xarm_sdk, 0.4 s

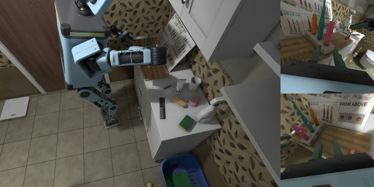R 405 -84 131, 77 33 -55, 39 -92 0, 32. L 408 157 79, 55 -81 -20, -83 -56 -1, 40. Base. Camera 11 -904 974, 23 50 -84, 92 -39 1
right.set_servo_cartesian([405.1, -84.4, 130.6, 179.9, -56.8, 23.1])
right.set_gripper_position(246)
left.set_servo_cartesian([408.5, 156.9, 79.5, -178.4, -78.3, -57.4])
left.set_gripper_position(308)
base.move(0.0, 0.0, 0.0)

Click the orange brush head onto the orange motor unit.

right.set_servo_cartesian([379.4, -151.9, 67.7, 180.1, -56.5, -8.7])
left.set_servo_cartesian([408.5, 156.7, 78.4, -178.8, -78.3, -57.0])
base.move(0.0, 0.2, 0.0)
